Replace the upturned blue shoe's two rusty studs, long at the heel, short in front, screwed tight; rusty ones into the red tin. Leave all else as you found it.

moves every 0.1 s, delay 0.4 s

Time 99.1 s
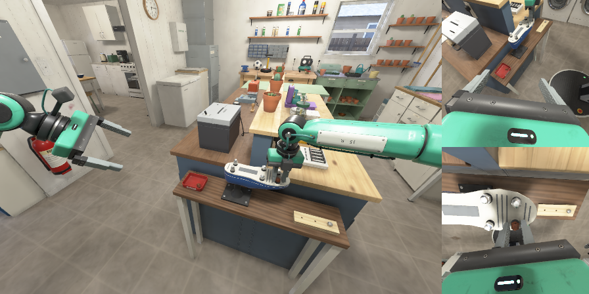C534 R555610355500600500595500469025e628541298 L435563340569564533516532407110e342567258

R501500499500551500500
R501499499500532500500
hold
R501499499500502500500
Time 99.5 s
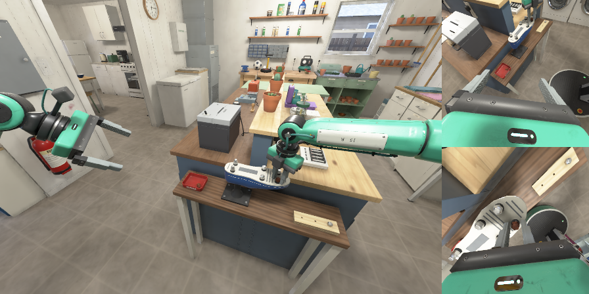C534 R555610355500600500544500410025e626537298 L435563340569564533516532407110e342567258

R501500499500500500475
hold
hold
R501499499
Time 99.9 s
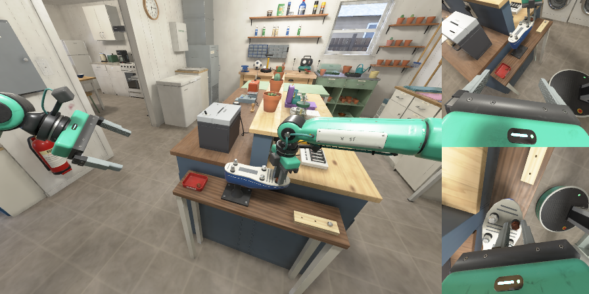C534 R555610355501600500517500401025e626536298 L435563340569564533516532407110e342567258

R501499499500496501500
R501499499500478501500e500501500
R501499499500458500500
R501499499501448500500
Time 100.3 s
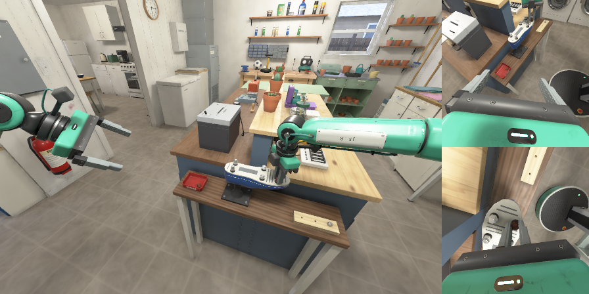C534 R555610355501600500517500401015e626536298 L435563340569564533516532407110e342567258

R501499499500446500500
R501499499500446500500
R501499499500446500500e501505501
R501499499500445500500
